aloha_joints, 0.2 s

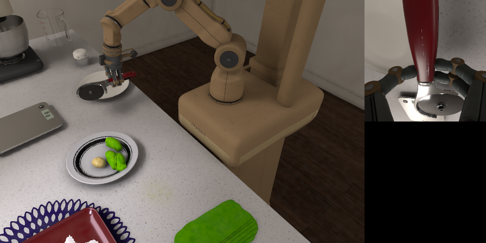R joints 51 41 84 -16 51 -151, 310 -319 83, 9 -17 -98, 2 99 -17, 17, tips 0 -16 108, 10 16 108, -10 16 109. Torso joints 523. Camera 633 530 654, -45 -60 -66, -80 60 0
[0.886, 0.720, 1.474, -0.280, 0.882, -2.641, 0.16, 0.000, -0.016, 0.108, 0.010, 0.016, 0.108, -0.010, 0.016, 0.109, 0.523]

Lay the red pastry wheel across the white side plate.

[0.968, 0.848, 1.248, -0.301, 0.968, -2.729, 0.03, 0.000, 0.000, 0.097, 0.010, 0.006, 0.103, -0.010, 0.001, 0.101, 0.523]
